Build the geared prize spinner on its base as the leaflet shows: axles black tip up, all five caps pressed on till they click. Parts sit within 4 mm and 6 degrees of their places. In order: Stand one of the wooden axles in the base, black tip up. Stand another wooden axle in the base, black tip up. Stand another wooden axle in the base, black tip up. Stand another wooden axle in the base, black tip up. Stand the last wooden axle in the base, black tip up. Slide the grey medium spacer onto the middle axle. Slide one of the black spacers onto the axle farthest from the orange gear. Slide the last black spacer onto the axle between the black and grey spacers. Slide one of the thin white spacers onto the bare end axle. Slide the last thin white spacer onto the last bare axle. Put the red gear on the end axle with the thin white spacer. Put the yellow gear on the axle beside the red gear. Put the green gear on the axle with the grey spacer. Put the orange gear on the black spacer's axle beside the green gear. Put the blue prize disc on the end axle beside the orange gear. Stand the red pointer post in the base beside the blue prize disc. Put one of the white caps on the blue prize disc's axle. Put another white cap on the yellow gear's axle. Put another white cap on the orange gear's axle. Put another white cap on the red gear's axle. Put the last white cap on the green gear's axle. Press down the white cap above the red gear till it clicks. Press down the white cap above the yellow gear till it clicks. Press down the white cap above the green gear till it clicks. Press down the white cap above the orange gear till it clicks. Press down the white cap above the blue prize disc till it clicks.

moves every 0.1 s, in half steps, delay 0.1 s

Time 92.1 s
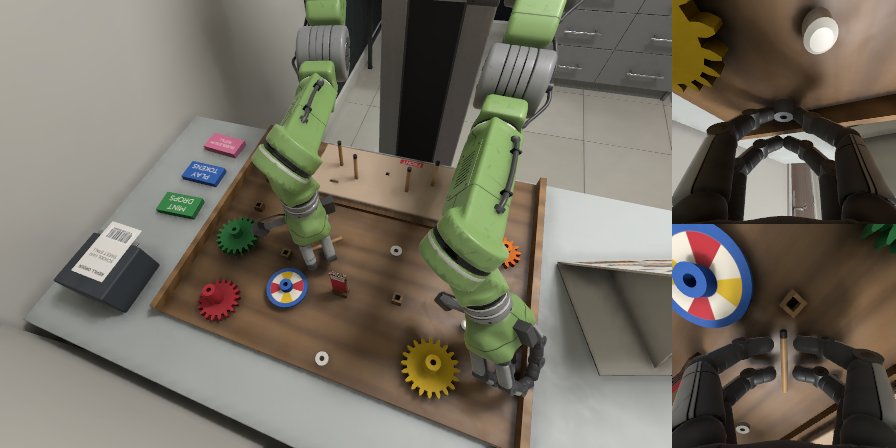C557 R475646328500600500464500593018t518483630i518517630m482517631r482483631e486591405 L552639268541582460570500572016t518515646i518483647m482493643r482506643e560584363

R500504503
R501502502
hold
hold
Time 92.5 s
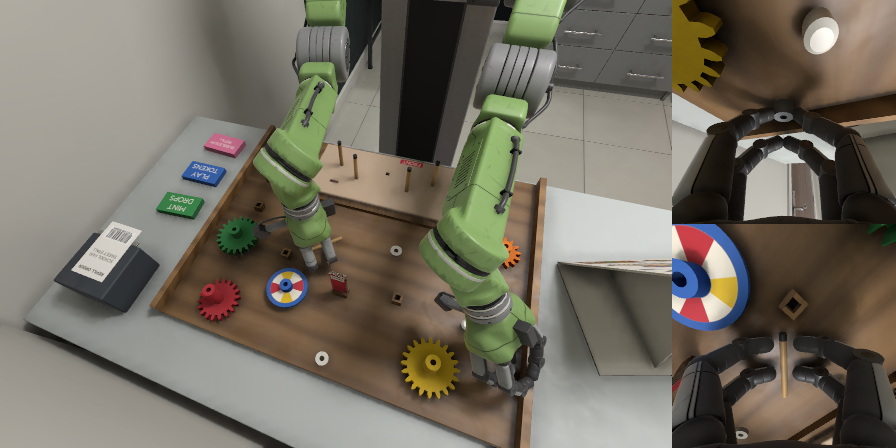C557 R475647328500600500464500593018t518483630i518517630m482517631r482483631e486591405 L552639268541582460570500572016t518515646i518483647m482493643r482506643e560584363

hold
Rt500505500i500495500m500495500r500505500
hold
Ri500495500m500495500r500505500
Rt500503500i500495500m500495500r500505500
Rt500503500i500495500m500495500r500505500
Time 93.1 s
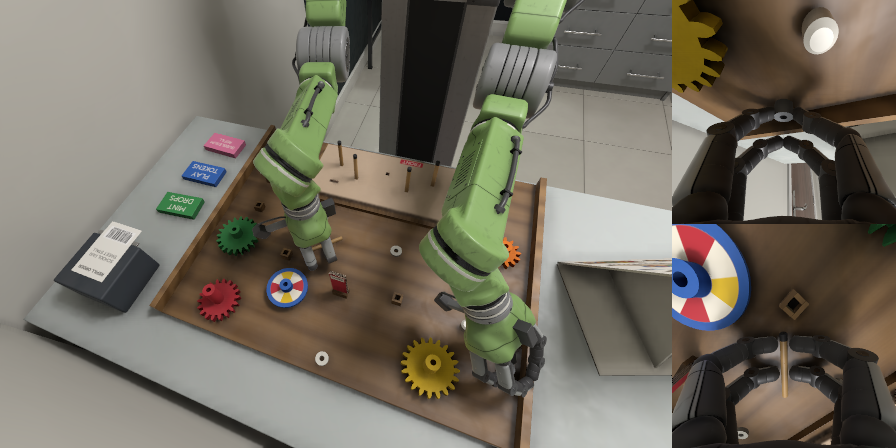C557 R475647328500600500464500593009t518487630i518513630m482512631r482488631e486591405 L552639268541582460570500572016t518515646i518483647m482493643r482506643e560584363

Rt500503500i500495500m500495500r500505500
Rt500503500i500499500m500500499r500500499
R500500503t500500499i500498498m500497498r500503498
Rt500502498i500495496m500494496r500506496
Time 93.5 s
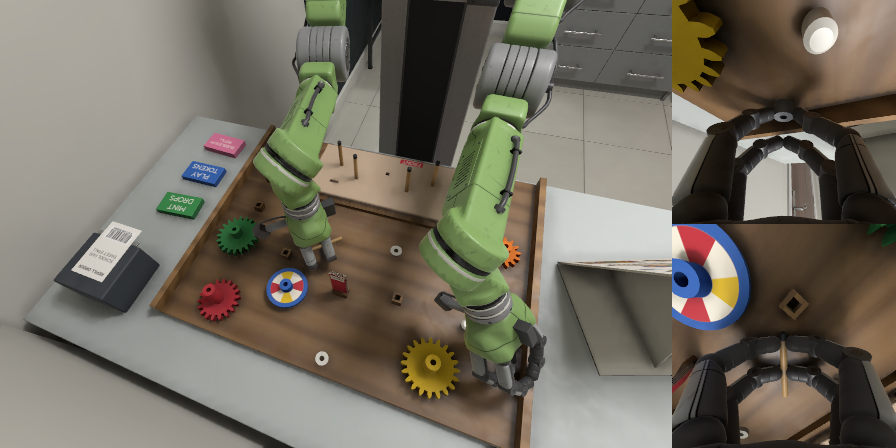C557 R475647328500600500464500593003t518490631i518509631m482510632r482490632e486591405 L552639268541582460570500572016t518515646i518483647m482493643r482506643e560584363

hold
Ri500495498
hold
R500500503
